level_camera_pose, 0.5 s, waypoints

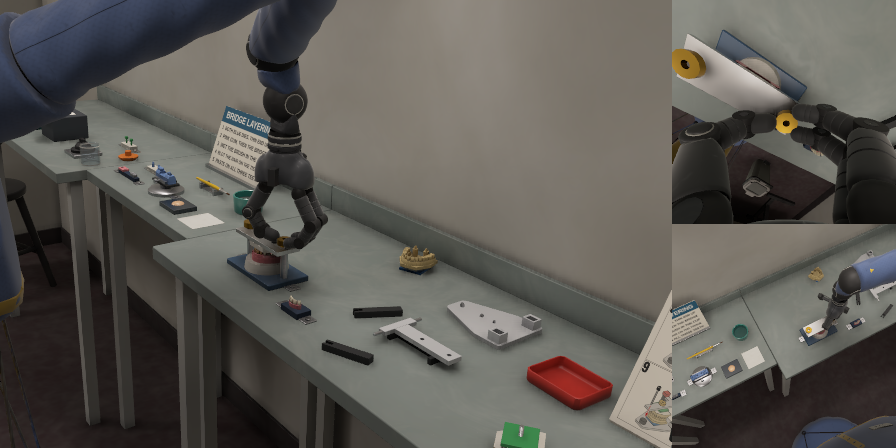R -77 513 1310, 0 100 0, 91 0 -41, 17, tips 0 -20 158, 15 18 160, -15 19 160. Camera 1413, 1 34 94, 100 -4 0
R481628577500600500591500459017t500500500i500500500m500500500

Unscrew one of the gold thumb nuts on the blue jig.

R481628577500600500597500522024t500495500i500505500m500504500
